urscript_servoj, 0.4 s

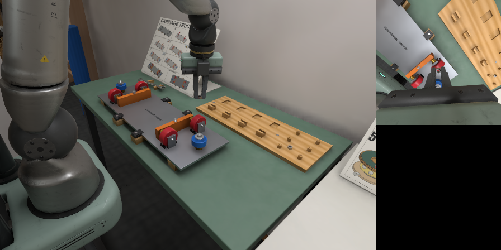R joints 20 10 22 117 -3 53 -53, 453 6 120, 1 2 -100, 83 -55 0, 12. Torso joints 476. Base. Camera 27 -465 423, 53 65 -55, 78 -62 1
servoj([0.3510, 0.1749, 0.3900, 2.0445, -0.0600, 0.9260, -0.9170])
rq_move(227)
set_torso([0.476])
set_base([0.000, 0.000, 0.0000])

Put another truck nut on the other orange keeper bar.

servoj([0.3395, 0.0808, 0.4207, 2.1927, -0.0283, 0.8770, -1.3178])
rq_move(241)
